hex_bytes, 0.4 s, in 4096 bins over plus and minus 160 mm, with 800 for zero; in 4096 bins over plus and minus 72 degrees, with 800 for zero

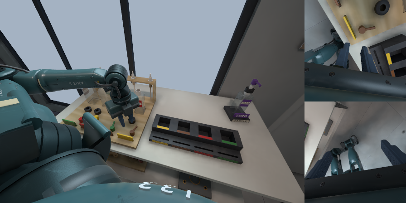R 468 182 -69, 0 100 0, 51 0 -86, 110. L -107 385 322, 0 100 0, 81 0 59, 26. Base. Head 39 40. Camera 1333, 0 65 76, 100 0 0

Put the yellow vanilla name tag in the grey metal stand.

80080080080080080000090F707A8980A80344BC27800800800800800
